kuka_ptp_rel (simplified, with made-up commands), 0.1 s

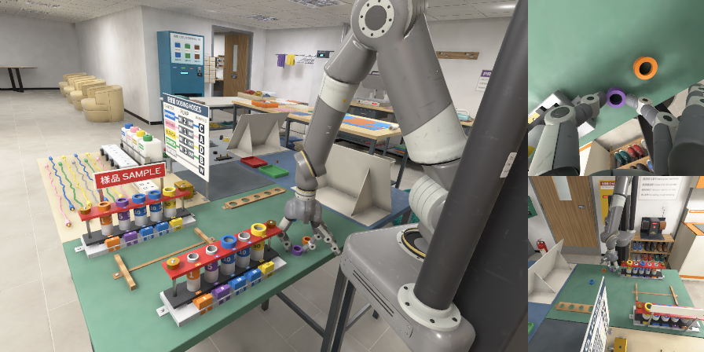R joints -64 25 -39 140 33 28 92, 360 156 825, 0 0 -100, -33 -94 0, 29, tips 0 -27 175, 30 120 161, 0 25 177, -30 120 161. Torso joints 725. Base. Camera -275 549 1347, 86 -35 -37, -35 -94 8

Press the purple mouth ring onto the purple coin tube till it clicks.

GRIP(14.5)
SET_index({index_x 0.0, index_y -2.2, index_z 2.0})
SET_middle({middle_x 0.0, middle_y -1.2, middle_z -0.3})
SET_ring({ring_x 0.0, ring_y -2.1, ring_z 1.9})
